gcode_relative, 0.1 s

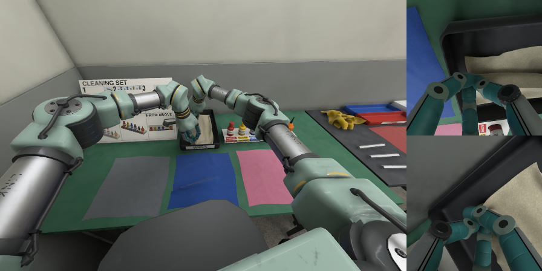R 766 -175 50, 48 5 -88, -87 -13 -48, 5, tips 0 4 142, 6 -10 144, 13 9 142. L 559 -116 54, 3 -22 -98, 98 21 -2, 0, tips 0 4 148, 8 -2 148, 0 -8 145. Base. Head -17 43. Camera 107 -26 505, 70 -22 -69, -30 -96 0

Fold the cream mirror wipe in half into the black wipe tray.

T1 G91 G1 X0.5 Y1.7 Z-4.1 A-0.5 B0.2 C0.5 S44.0
T1 M100 (thumb) 0.0 -1.3 1.7
T1 M100 (index) 0.7 0.5 1.5
T1 M100 (middle) -1.5 1.1 2.3
T2 G91 G1 X0.8 Y1.2 Z-3.6 A0.1 B0.0 C-1.1 S43.2
